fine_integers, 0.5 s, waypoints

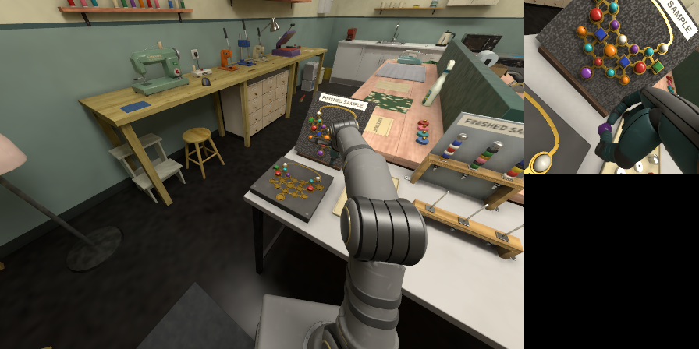R 607 -27 101, 0 0 -100, 89 -45 0, 5, tips 14 26 91, 17 49 92, 5 38 53. Base. Head 8 42. Camera 40 173 528, 73 10 -68, 14 -99 0
60737,-2656,10073,26786,16414,38,482,1446,2580,9108,1657,4867,9244,546,3776,5318,0,0,0,1403,7314

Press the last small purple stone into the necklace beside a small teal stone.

60672,-2806,10183,26797,16425,68,0,1546,3443,8657,1720,4040,8792,545,3778,5308,98,914,143,1396,7314
